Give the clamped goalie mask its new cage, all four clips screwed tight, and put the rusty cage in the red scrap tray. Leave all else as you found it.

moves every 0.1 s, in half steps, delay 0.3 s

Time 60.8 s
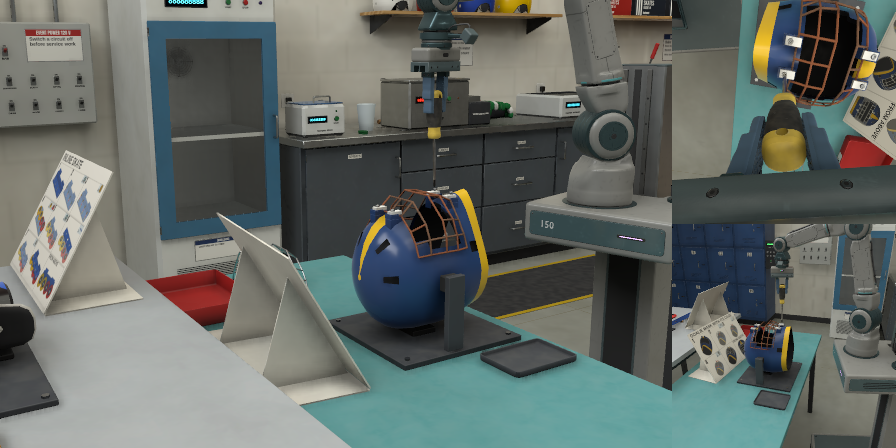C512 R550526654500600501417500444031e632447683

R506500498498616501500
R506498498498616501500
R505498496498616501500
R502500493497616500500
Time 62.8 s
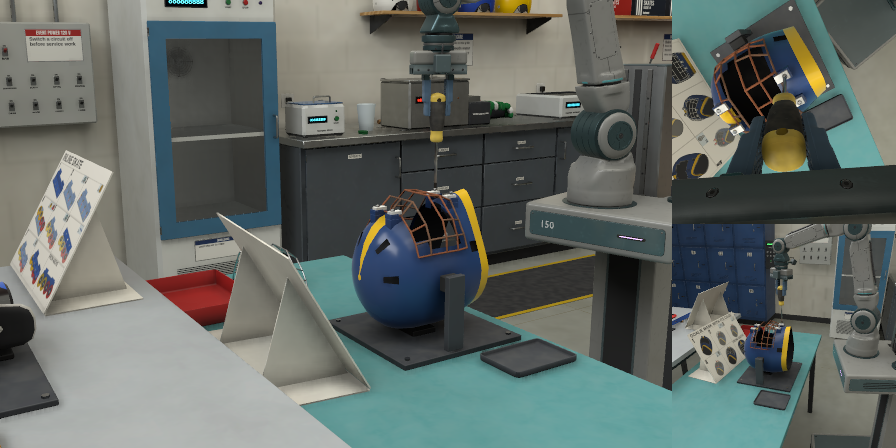C512 R551528652500600500599500511031e632447681

R504506502502408499500
R504506502502388499500
R505506503502388499500
R504506505502388499500
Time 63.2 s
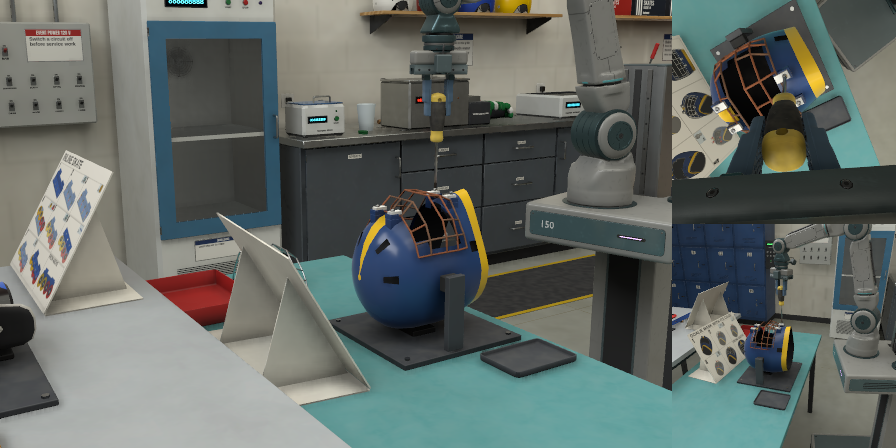C512 R551528651500600500595500532031e632447681

R504506505502386499500
R501506504502386499500
R501506504502386499500
R499506506502386499500
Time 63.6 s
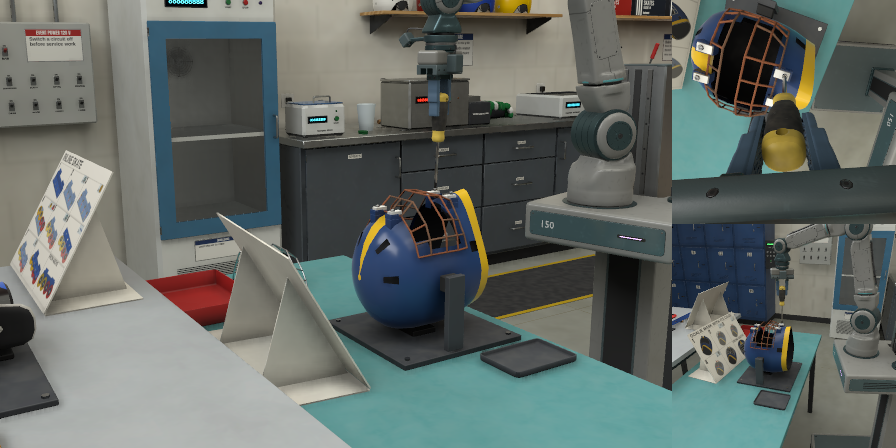C512 R552528652500600499533501594031e633447682

R499506506503386500500
R497506505503386500500
R497506505503386500500
R494506505502386499500
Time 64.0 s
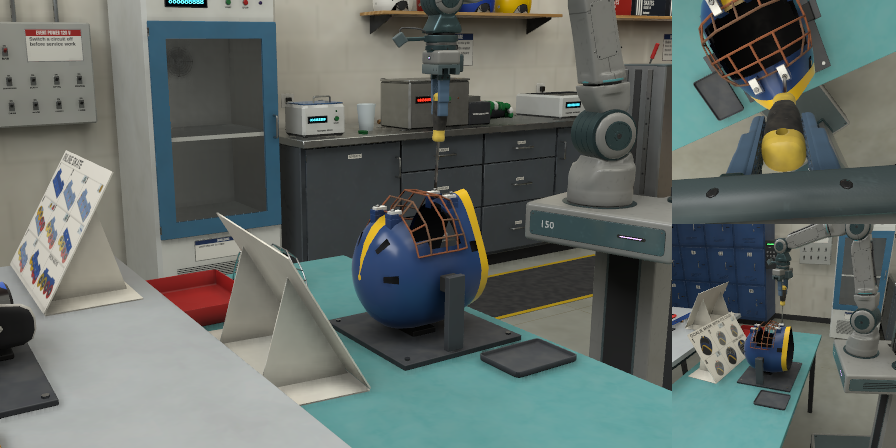C512 R552528653500600500453500588031e633447682

R495506504502386499500e492500509
R494506502503386500500
R494506502500386500500
R493506501500386500500
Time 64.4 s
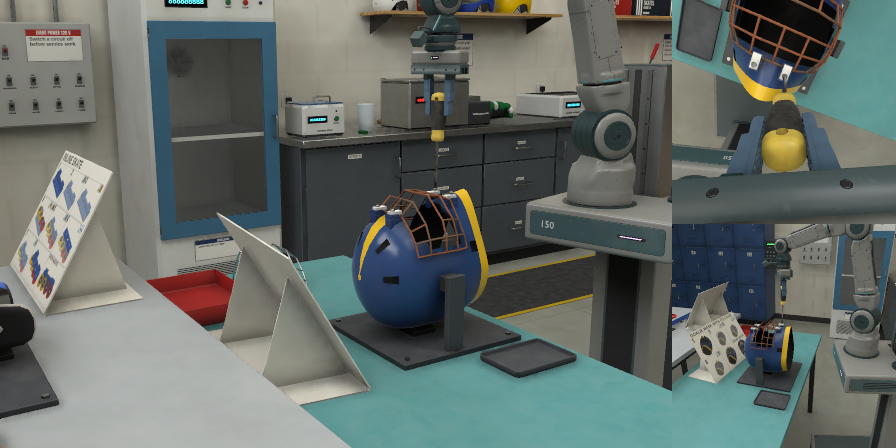C512 R552528654501600500407501536031e632447683

R493506498503386500500
R495508497503386500500
R495508497500386500500
R496508498500386500500
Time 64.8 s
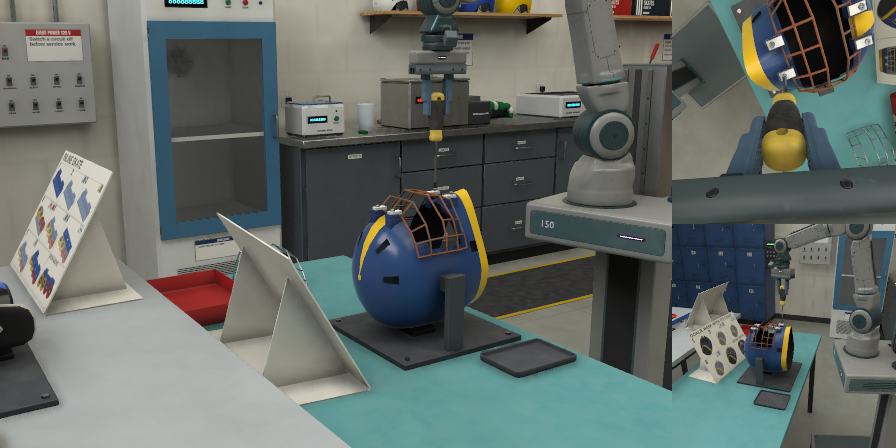C512 R550528654500600500410500456031e631447684

R496506495500394500500
R497498497500432500500
R499488498500480500500
R493480498498538501500
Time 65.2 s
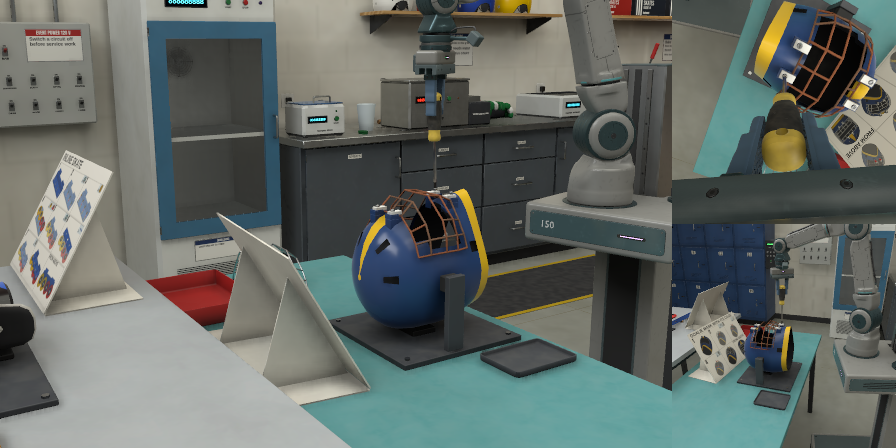C512 R550528654500600500471500404031e630448684

R488480495500582503500
R484488493500598500500
R482492491500598500500
R484494490500604500500
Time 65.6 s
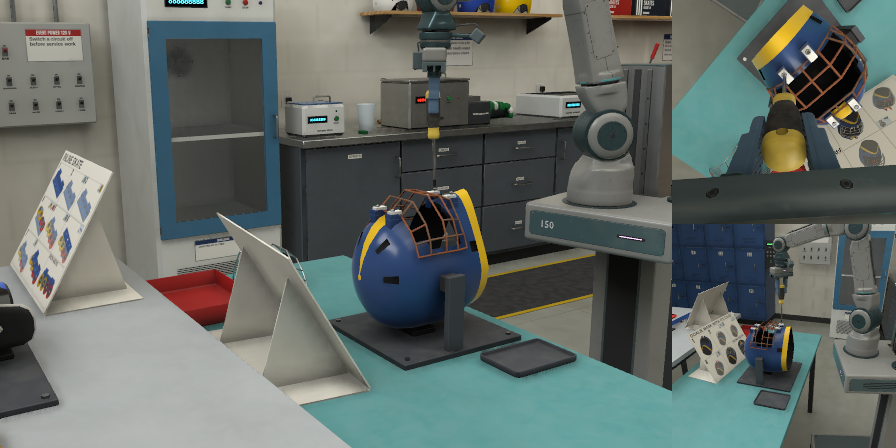C512 R549525653499600500469499405031e630448684

R483494488498614501500
R483498486498618501500
R482500484498618501500
R482500484498616501500
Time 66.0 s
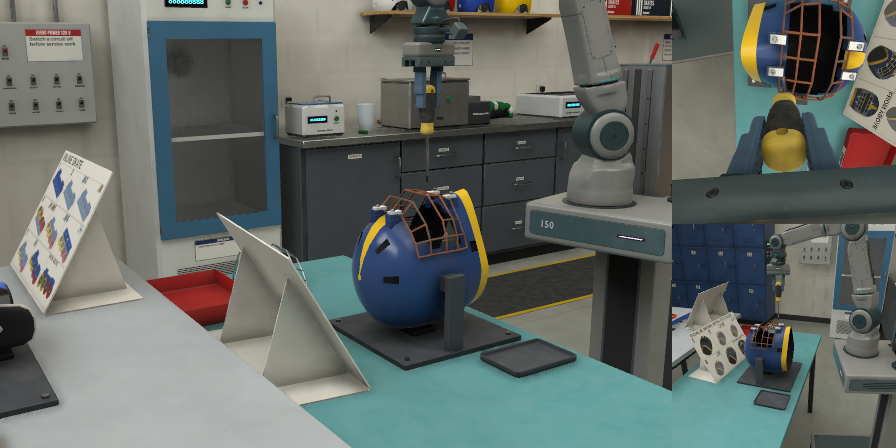C512 R545523651500600501412500452031e626449682

R482498484498612501500
R480498483497610500500
R480498483497610500500
R480500483500610500500
